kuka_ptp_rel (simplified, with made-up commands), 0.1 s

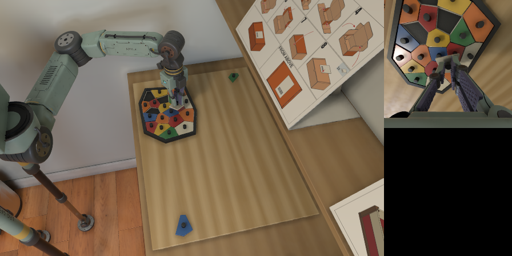R joints -66 99 78 100 -101 -100 30, 709 128 81, 1 -1 -100, 92 40 1, 11. Torso joints 595. Base. Camera 542 -578 859, 19 58 -80, 95 -31 0

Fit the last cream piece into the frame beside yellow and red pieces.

PTP_REL {A1 -2.72, A2 1.08, A3 0.78, A4 0.50, A5 -0.87, A6 0.94, A7 9.00}
GRIP(8.1)
